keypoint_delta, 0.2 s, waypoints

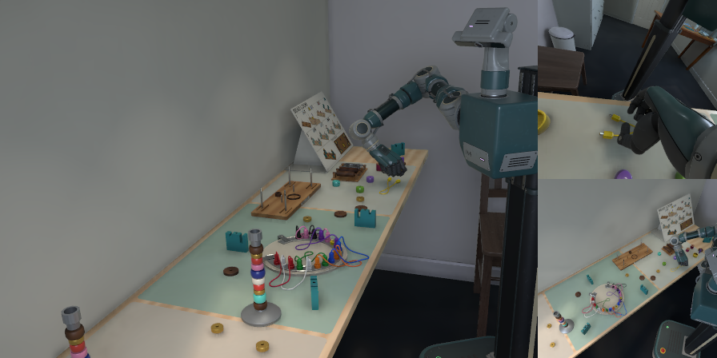R 434 667 1947, 20 95 22, 72 1 -70, 9, tips 18 30 106, 18 64 108, 7 43 75, -10 40 66, -22 39 59. Base. Camera 699, -2 32 95, 100 6 0

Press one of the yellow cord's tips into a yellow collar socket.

R504508496493499505501499500t500500500i500500500m500500500r500500499l500500500 B500500500
